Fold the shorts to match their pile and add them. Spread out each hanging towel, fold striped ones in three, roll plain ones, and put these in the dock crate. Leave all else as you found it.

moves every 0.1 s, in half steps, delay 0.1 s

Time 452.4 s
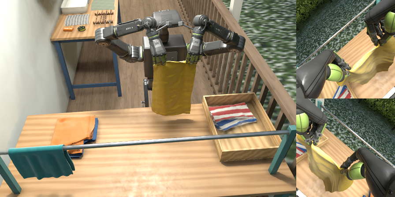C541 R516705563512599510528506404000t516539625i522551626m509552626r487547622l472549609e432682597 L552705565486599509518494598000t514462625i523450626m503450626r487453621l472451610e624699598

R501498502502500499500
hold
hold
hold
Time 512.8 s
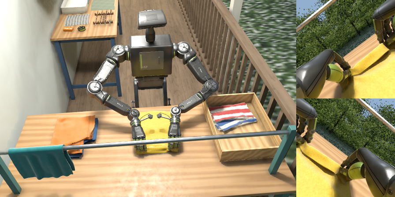C541 R487817501516580442518440422000t517539625i523555627m503551627r487547621l472549609e410761575 L525816503491580440509561579001t517461624i523445627m508446626r487453622l472451610e595777593

hold
hold
Li496527487
Li496528487
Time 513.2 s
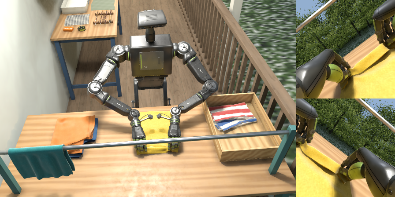C541 R487817501516580442518440422000t517539625i523555627m503551627r487547621l472549609e410761575 L525817503491580440509561579000t516461624i522445627m502447626r487453622l472451610e595777593

hold
R500502500 L500502500
R500508500 L502508499t504462479
R499510503 L501508502
R500506506 L500504506
R499502511 L499502511e502498499
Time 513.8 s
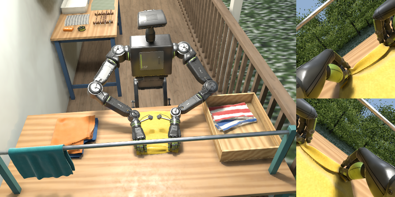C541 R487819501516580442518440422000t517539625i523555627m503551627r487547621l472549609e410762575 L526818503491580440509561579000t516461624i522445627m502447626r487453622l472451610e594778593

R500498515 L500498515
R498498515 L500496515
R498498515e496496501 L500498515
R498496515e497492499 L499496517
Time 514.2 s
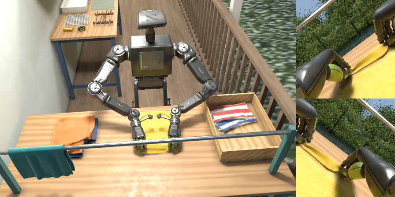C541 R487819504516580442518440422000t517539625i523555627m503551627r487547621l472549609e409762575 L526818505491580440509561579000t516461624i522445627m502447626r487453622l472451610e596778594

R498494515502500499500e494496502 L499496517502500499500
R499496517e494498502 L498496515
R498496515502500499500 L498496515502500499500
R500496515503500501500 L500496515504500501500
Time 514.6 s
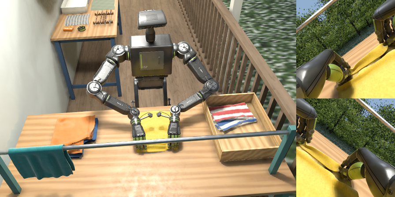C541 R487819507516580443518440422000t517539625i523555627m503551627r487547621l472549609e408761576 L525818508491580441509560580000t516461624i522445627m502447626r487453622l472451610e597778595

R500496515504500501500 L498496515
R499496517504498501500 L498496515504502501500
R498496515504498501500 L498496515
L501496510502500499500
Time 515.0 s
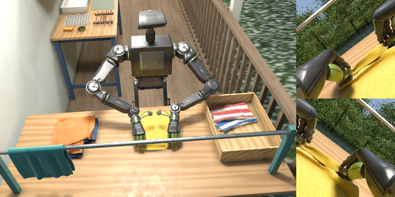C541 R487818510516582446519443420000t517539625i523555627m503551627r487547621l472549609e406761576 L525818512490582444509557581000t516461624i522445627m502447626r487453622l472451610e598777596

R499498504
hold
hold
hold
R501494496504500499500 L499494496504500501500
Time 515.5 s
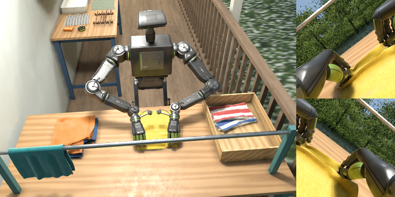C541 R487818510516583446519444420000t517539625i523555627m503551627r487547621l472549609e406760576 L525818512491582444509557582000t516461624i522445627m502447626r487453622l472451610e599777596

R501490489508500500500 L499490490509500501500
R503486482513500500500 L500488481513502500500
R504488478517498501500 L501488477517502501500
R503490476520498502500 L501490477520502502500
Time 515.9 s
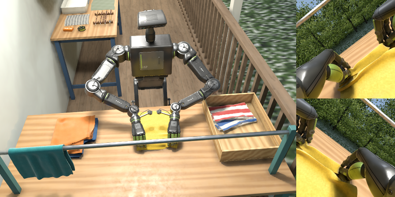C541 R487817507517586452519450416000t517539625i523555627m503551627r487547621l472549609e407756575 L525816509490586451510550586000t516461624i522445627m502447626r487453622l472451610e598773592

R502492479520498502500t504542477 L501492477520502502500e490464474
R502494479519498500500 L501494477519502500500
R501496477519500500500 L502496479519502500500
R502498479520500502500 L502498480519502500500
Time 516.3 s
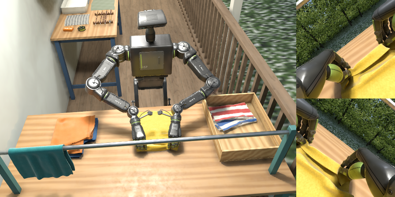C541 R487817502516593466521463409000t517539625i523555627m503551627r487547621l472549609e410750572 L525816504489593464511537592000t516461624i522445627m502448626r487453622l472451610e596766587

R502498480520498502500i496473487e528462483 L502496479519502500500
R500498481519498500500 L502498480519502500500
R500498481519498500500 L501500483520502502500
R502502485520498502500 L501504483520500502500
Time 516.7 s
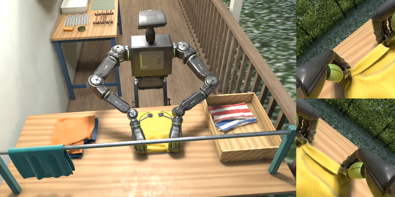C541 R488817498515597482523479405000t517539625i522555627m503551627r487547621l472549609e416743569 L526817500487597481512521597000t517461624i522446627m502448626r487453622l472451610e592760583

R500506485518498503500 L501504483519500500500
R500506485518498503500 L502506485519502500500
R500506487519498500500 L501506489519502500500
R501504491515500500500 L501506491515500500500
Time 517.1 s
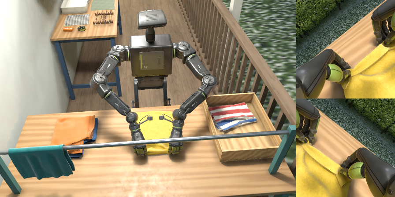C541 R487819495514599495524491403000t517539625i522555627m503551627r487547621l472549609e423738566 L526818497487599493513508599000t517461624i522446627m502448626r487453622l472451610e586757579

R501504496511500501500 L500504494511500501500
R500500500
Lm503512494
hold
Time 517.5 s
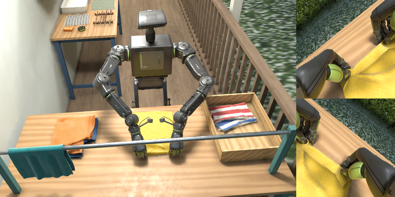C541 R488820494514599501525498403000t517539625i522555627m503550627r487547621l472549609e425738566 L526819496486599500513502599000t517461624i522446627m502448626r487453622l472451610e584757578

hold
R499500498502500499500 L501498502502500499500
R500502494 L500500500
R500504492502500499500 L499500498502502499500
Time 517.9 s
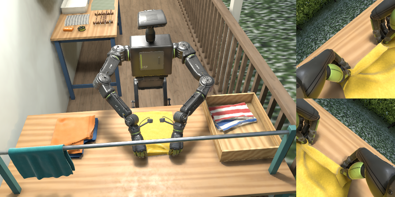C541 R488820493514599502525499403000t517539625i522555627m503550627r487547621l472549609e426739565 L526819495487599501513501599000t517461624i522446627m501449626r487453622l472451610e584757578

R500502492502498499500 L502500499
L502498499
R498498501
hold
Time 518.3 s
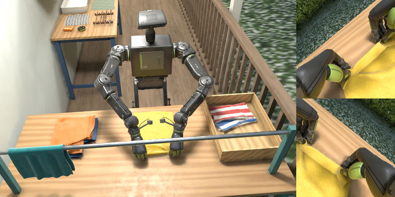C541 R488821491514599503525500403000t517539625i522555627m503550627r487547621l472549609e427740565 L526820495487599502514500599000t517461624i522446627m501449626r487453622l472451610e583757578

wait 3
R499498504503500501500t503538480i497477489m502489493r500502501l500502500 L499498504503500501500t503467483i497523490m504509495r500498500l499498500
R498496507504500501500t500518491i499493496m501501497r500509501l499507501 L500498506504500501500t501485493i498505497m503500497r499489501l499491501
R498496507504500501500t499494498i499508498m501512500r499516501l499518501 L500498508t499507500i499491499m501488500r500485500l499484501
R498496507504500501500t498485499i499514499m500518500r500519500l500519500 L500498508504500499500t498516501i499487499m500484500r500484500l500483500
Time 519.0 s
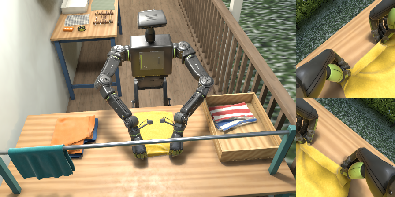C541 R487821492514599505525502403000t517539625i522556627m502553626r487552622l472553610e427740565 L526820495486599504514498599000t517460624i521444627m504446625r487447622l471446610e583757578

R499496509504500501500t498482500i499514499m502515499 L502498508504500501500t497519501i500483499m501484500r501490499
R499498509504500501500m501510499r501508499l501507499 L500496506504500501500t498515500i500490499r500491500l501494499
R500496508t500496500i500503500m501503499l501504500 L500496508504500501500t500504500i500497499m500497500r500494500l501495499
R499496509503500501500i500499500 L500496508504500501500i500502500m500501500
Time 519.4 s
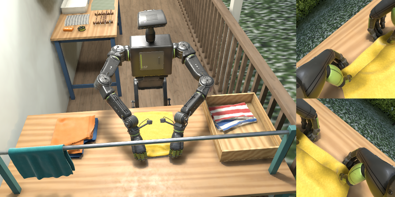C541 R487821493513599509525505403032t515523624i521571625m504570625r487569622l472570609e427740565 L526820497486599507514495599035t514478624i521428625m504428625r487433622l472431610e583757578

R498496507504500501500m500499500l500501500 L500498508
R498498507504500501500 L500498506504500499500t500498500e495492497
R499498509504500501500 L500498508504500501500t500499500
L500496506504500501500
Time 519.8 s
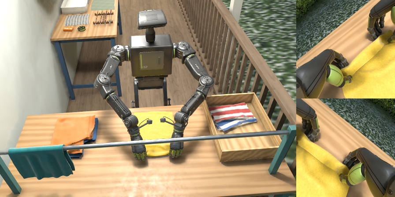C541 R487821494512599511525508404031t515524624i521569625m504570625r488570621l472572609e427740565 L526820498486599510514492599031t515476624i521430626m504430625r487430622l473428609e583755577

R499496504
hold
hold
R500498506494500500500 L499496504494500500500
